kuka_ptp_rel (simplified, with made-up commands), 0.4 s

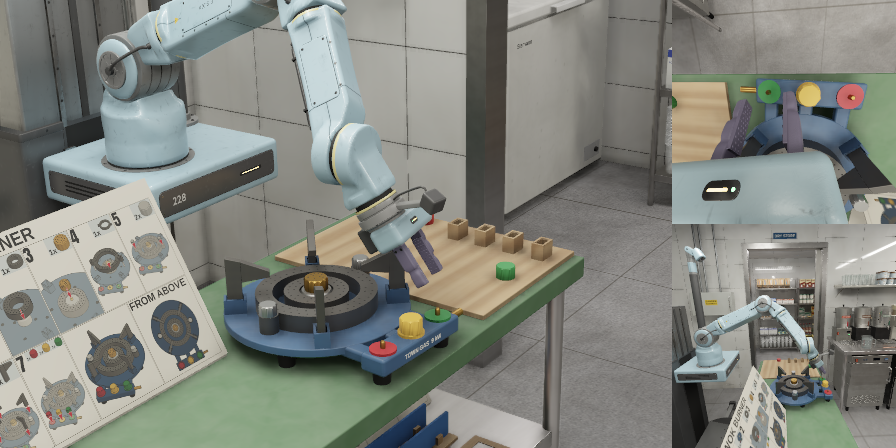R joints 0 60 -27 82 71 39 83, 747 -137 117, 54 11 -84, 19 -98 0, 38. Torso joints 539. Base. Camera 1539 -1277 746, -59 72 -37, 78 62 -4

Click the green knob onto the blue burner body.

PTP_REL {A1 -6.16, A2 -2.84, A3 2.87, A4 4.18, A5 0.35, A6 -2.36, A7 -2.35}
